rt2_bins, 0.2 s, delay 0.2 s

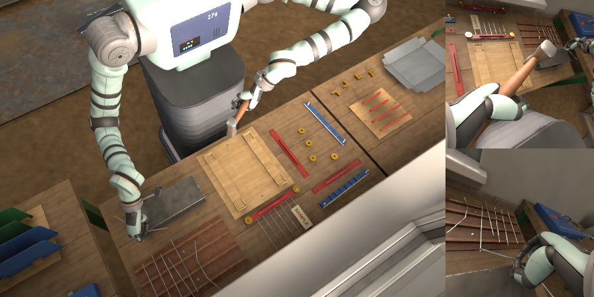R 448 -414 65, 14 13 -98, 72 -69 1, 0, tips 15 32 90, 16 43 92, 5 38 53. L 257 9 204, -63 -68 -37, -59 12 79, 0, tips 29 -55 86, 17 -36 54, 5 -34 54. Base. Camera 709 -296 1001, -37 22 -90, 52 85 0

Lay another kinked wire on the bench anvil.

0 128 128 126 128 127 129 255 128 128 128 128 128 128 128 128 128 128 128 128 128 128 128 255 129 128 127 128 128 128 128 128 128 128 128 128
